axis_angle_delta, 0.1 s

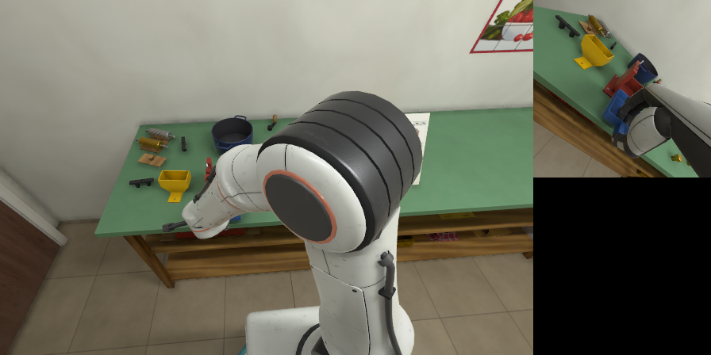R 485 248 46, 5 -12 -99, 100 1 5, 22, tips 22 45 176, 34 88 177, 9 88 177, -15 61 79, -31 59 72. Base. Head -5 48. Camera 19 151 767, 67 -6 -74, -9 -100 0

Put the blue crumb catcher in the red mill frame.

position: 0.5 -0.1 -0.1; rotation: -0.56 -0.77 -0.31 0.5; gripper: 0.7; thumb: 0.4 2.8 -1.0; index: -0.2 -1.2 -0.4; middle: -0.1 -1.3 -0.5; ring: 0.0 0.0 -0.1; little: 0.1 0.0 0.0
